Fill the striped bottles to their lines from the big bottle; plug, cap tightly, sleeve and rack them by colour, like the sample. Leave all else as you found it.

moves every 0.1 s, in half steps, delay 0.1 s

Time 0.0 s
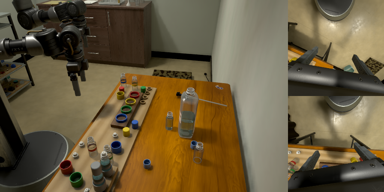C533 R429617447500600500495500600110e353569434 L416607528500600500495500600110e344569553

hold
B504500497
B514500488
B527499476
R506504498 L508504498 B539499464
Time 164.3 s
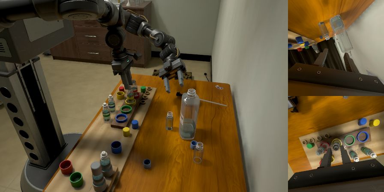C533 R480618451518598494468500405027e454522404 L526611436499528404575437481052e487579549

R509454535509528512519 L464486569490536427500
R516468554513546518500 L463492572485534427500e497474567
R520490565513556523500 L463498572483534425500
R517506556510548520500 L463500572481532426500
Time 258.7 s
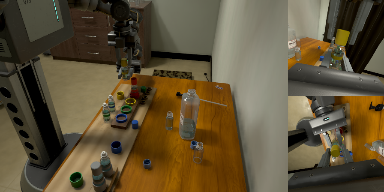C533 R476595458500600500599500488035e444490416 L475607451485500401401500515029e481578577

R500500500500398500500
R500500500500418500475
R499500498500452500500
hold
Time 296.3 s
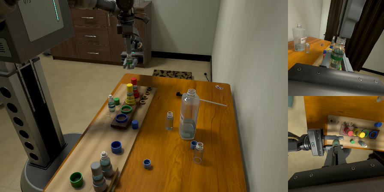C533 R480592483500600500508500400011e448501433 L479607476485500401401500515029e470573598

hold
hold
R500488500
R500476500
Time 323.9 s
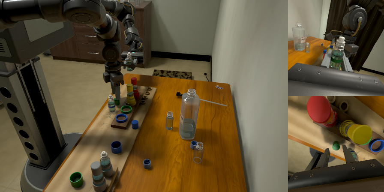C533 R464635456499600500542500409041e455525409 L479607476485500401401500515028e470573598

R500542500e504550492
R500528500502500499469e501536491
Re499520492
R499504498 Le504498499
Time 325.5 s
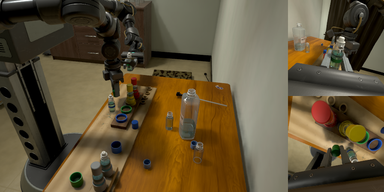C533 R464629456500600501543501410026e455526406 L479607476485500401401500515028e471573598

R498388501500452500500
R500390500500432500500e470398494
R500392500500416500500
R503396501500408500500 L499500498
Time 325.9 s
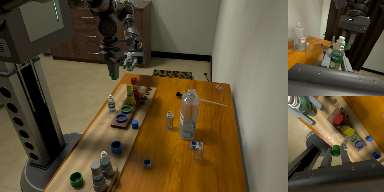C533 R464606456500600500573500431026e450507405 L479607476485500401401500515028e471573598

R505408502500404500500 L497500486
R512422504499402503500 L495500470
R521444505498402501500e473448519 L492500445
R526464505500402500500e481462522 L489500425
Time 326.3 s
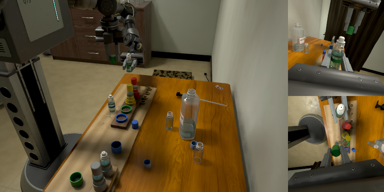C533 R466588456500600500600500491026e443491405 L478607472485500401401500515028e472574596

R531480508500402500500e488474526 L487500413
R534490506500402500500e493484528 L487500413
R533498507500402500500e496490529 L489500431
R528502507502404499500e495492527 L494500455
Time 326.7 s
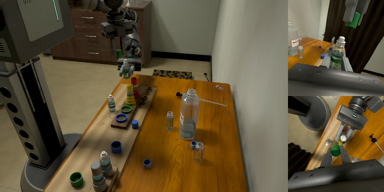C533 R472585458500600500583500556026e440485411 L476607455485500401401500515028e477579583

R519508506500414500500 L497500480
R511514502500428500500
R504522500500454500500
R502530499500476500500
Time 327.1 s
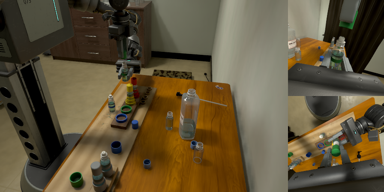C533 R476587459500600500541500591026e440484416 L475607451485500401401500515028e478581578

R500530500
R500522500
R500512500
hold
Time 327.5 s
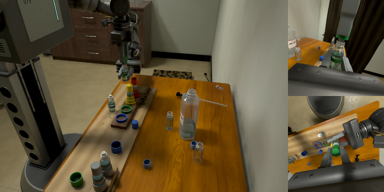C533 R476592459500600500535500594026e442487417 L475607451485500401401500515028e478581578

hold
R499500498500498500500
hold
hold
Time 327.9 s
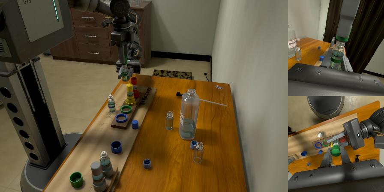C533 R476592458500600500535500594026e442487417 L475607451485500401401500515028e478581578

hold
R498500501
R500504500
R500512500
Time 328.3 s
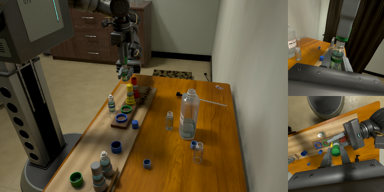C533 R476592458500600500535500594026e442487417 L475607451485500401401500515028e478581578

R500520500
R500520500
R500516500
hold
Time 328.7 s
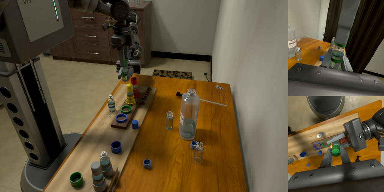C533 R476596458500600500535500594026e443489417 L475607451485500401401500515028e478581578

hold
hold
R498504501499534498500
R500504500500568500500
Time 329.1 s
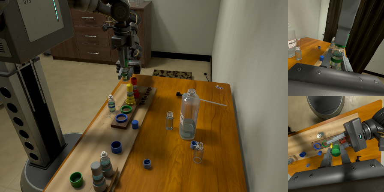C533 R476596459500600500536500593026e444490417 L475608451485500401401500515028e478581578

R500504500502596499500
R499504498502606499500
R499504498499612498500
R500504500500614500500
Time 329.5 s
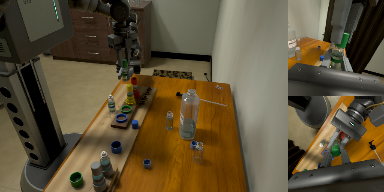C533 R476596459500600500585500553026e445493414 L475608451485500401401500515028e478581578

R500504500500616500500
R500504500500614500500e510522486
R500502500499614498500
R499504498499614498500
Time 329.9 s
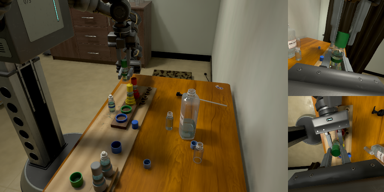C533 R476596459500600500597501477026e448498410 L475607451485500401401500515028e478581578

R500504500500612500500 L500498500
R499504498500612500500
R499502498500614500500
R499502498500614500500
